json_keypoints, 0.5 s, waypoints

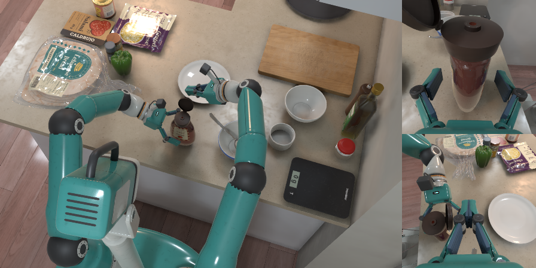R 635 28 1114, 14 81 -57, 98 -17 0, 0. L 554 25 983, -1 -93 -37, -100 0 1, 91. Camera -129 -218 2321, 46 12 -88, 30 -95 2
{"right": {"points": [618.0, -69.4, 1182.3, 625.3, 29.2, 1113.6, 645.0, 25.8, 1113.7]}, "left": {"points": [554.7, 136.9, 1028.1, 498.6, 25.6, 984.2, 609.1, 25.4, 982.7]}}

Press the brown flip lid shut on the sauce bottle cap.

{"right": {"points": [617.9, -69.4, 1182.3, 625.1, 29.3, 1113.7, 645.2, 25.8, 1113.7]}, "left": {"points": [554.5, 136.6, 1028.6, 524.1, 25.3, 984.2, 583.5, 25.1, 983.7]}}
